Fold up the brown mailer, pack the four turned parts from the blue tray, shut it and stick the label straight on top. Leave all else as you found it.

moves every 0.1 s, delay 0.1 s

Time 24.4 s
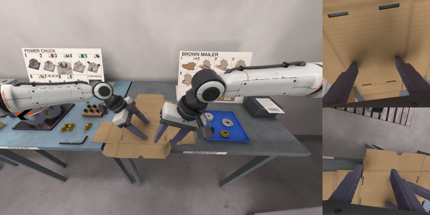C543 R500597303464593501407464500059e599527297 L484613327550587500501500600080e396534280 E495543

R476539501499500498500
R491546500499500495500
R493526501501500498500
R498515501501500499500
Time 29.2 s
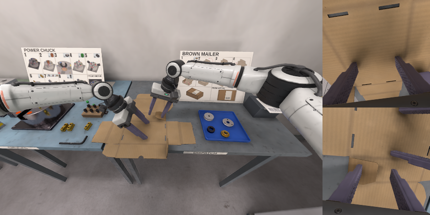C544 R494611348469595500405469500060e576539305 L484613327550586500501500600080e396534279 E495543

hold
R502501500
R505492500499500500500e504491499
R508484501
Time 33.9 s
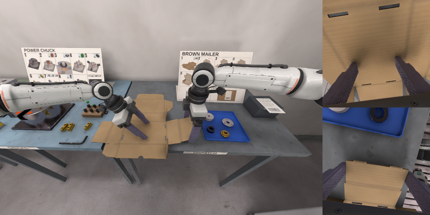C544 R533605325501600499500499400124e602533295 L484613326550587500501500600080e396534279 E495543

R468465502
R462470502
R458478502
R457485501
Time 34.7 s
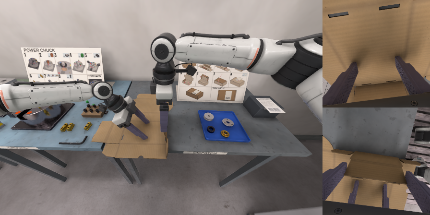C544 R504589325501600499499499400123e576523303 L484613326550586500501500600080e396534279 E495543

hold
hold
hold
hold
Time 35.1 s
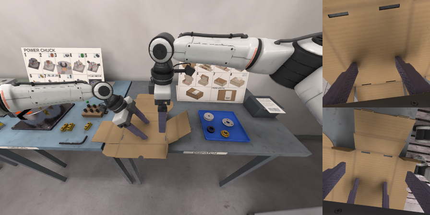C544 R503589325500600500500500400128e575523304 L484613327550586500501500600080e396534279 E495543

hold
R500502501
hold
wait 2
R500487501 L494495498500500501480
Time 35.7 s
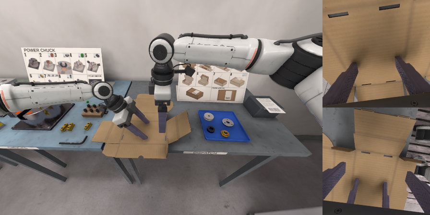C544 R503589325500600500500500400128e575523304 L484613327550586500501500600080e396534279 E495543

R499475501500500501460 L487480497499498501500
R488481500500500504460 L484469497497489502500e488477487
R479497501500500507460 L481469494494480505500e490470486
R480513502500500509500 L477475492492474507500e489471483
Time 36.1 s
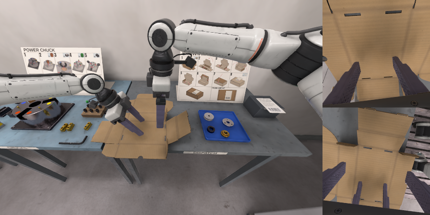C544 R499582325496600500500500400126e575520303 L478604325548588502489503599060e392529275 E495543

R485522503500500510464 L473481488491471507500e489473481
R488525502500500510500 L471487484490470507500e489477480
R488524501501500510500 L470491481490470508500e490480480
R487524502501500510500 L469494480490470508500e491482480
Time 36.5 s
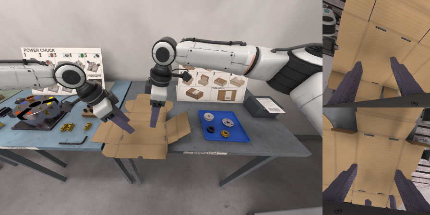C544 R493591326481598500500500400080e576527304 L466596319535593509446512583060e387517267 E495543

R485523501500500510500 L469495479490469508500e492484481
R485523500500500510500 L468496479490469508500e493486482
R485522500500500510500 L470499478491470507500e492495485
R485522500500500510500 L476510480491470507500e495502494
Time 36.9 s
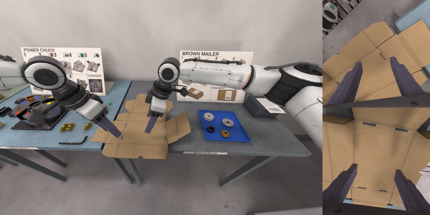C544 R485603326465594500500500400080e581539304 L450594308518598508410513542060e382510256 E495543

R485521501501500510500 L483521483490470508500e500508506
R487517501501500510500 L491523488491475507500e503510512
R490513500500500509500 L497518494494481505500
R495510500500500506500 L499510497497489503500
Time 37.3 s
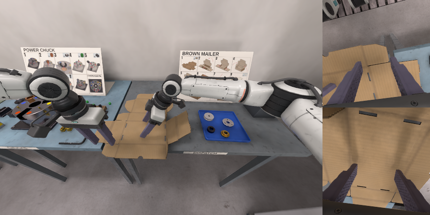C544 R480610326453588500500500400080e583545303 L446602302508600501401508507060e382513258 E495543

R499510500
R500510500
R500510500
R500510500
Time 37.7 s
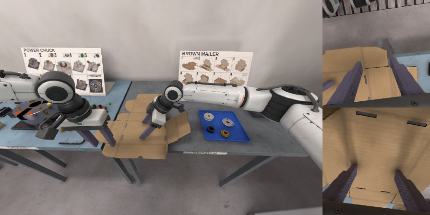C544 R479613327449586500500500400080e584550303 L445603302506600500400506501060e384513260 E495543

hold
hold
L500501501
hold
L499501502
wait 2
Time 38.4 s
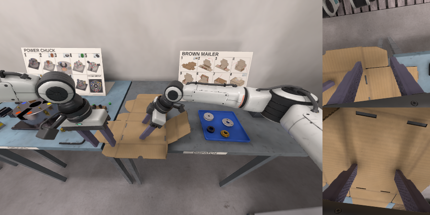C544 R479613327449586500500500400080e584550303 L445603303506600500400506501060e384513261 E495543

L500501501
hold
L500502501
L499510501
L499519500
L499522500e498514505
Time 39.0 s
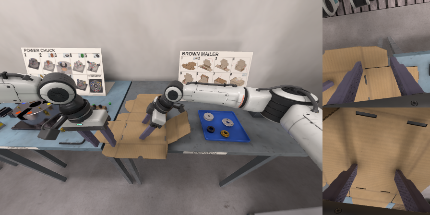C544 R479613327449586500500500400080e584550303 L445605303506600500400506501060e384514261 E495543

L499521501e497518505
L500516502
L502510501
L505505501
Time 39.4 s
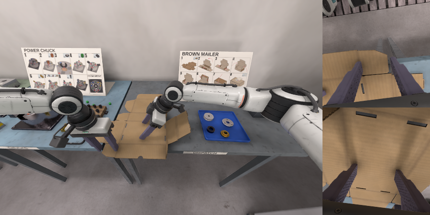C544 R479613327449586500500500400080e584550302 L445614303506600500400506501060e383520264 E495543

L506502500
L506499500500501499500
L504497500
L504493501500500497500
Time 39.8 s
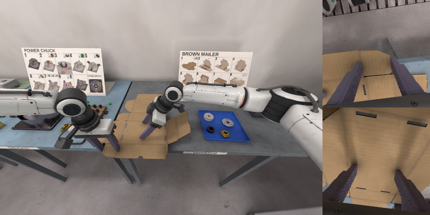C544 R479613327449586500500500400080e585550302 L447615303505600500400505501061e385520265 E495543

L504489501500500495500
L505486501500500492500
L507484501499500490500
L510481501499500488500
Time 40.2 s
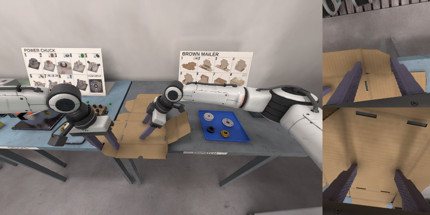C544 R479613327449586500500500400080e584550303 L447610303512599500401512501061e381520260 E495543

L514479501500500486500
L520481501500500485500
L524485500500500486500
L528493500500500490500e502500503
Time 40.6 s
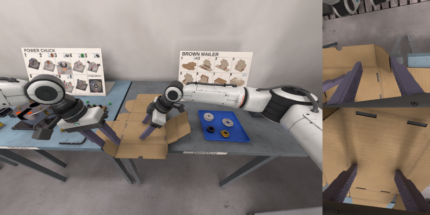C544 R479613327449586500500500400080e584550303 L454601303531595499405531501060e377523255 E495543

L530503500
L527515501500500500500
L522524501500500502500
L513527500500500504500
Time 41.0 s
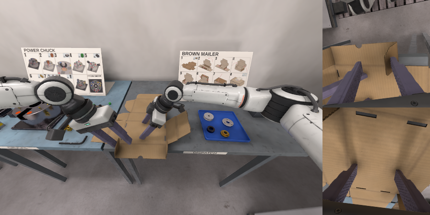C544 R479613327449586500500500400080e584550303 L466604302535594499406535501060e383522264 E495543

L505525500500500504500
L501517501
L498509501
L496501501e498497497
